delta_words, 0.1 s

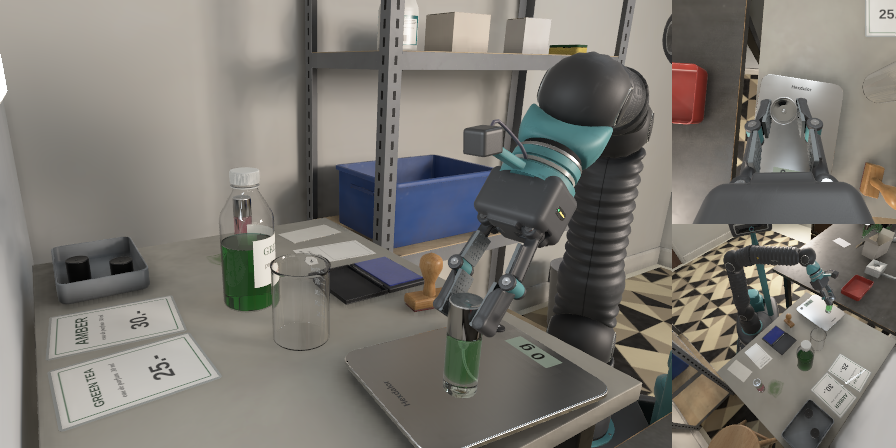R 122 209 408, -50 79 -37, -60 0 80, 31. Camera 317, 0 30 95, 100 -1 0

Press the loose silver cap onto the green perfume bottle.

R down 6 close 30
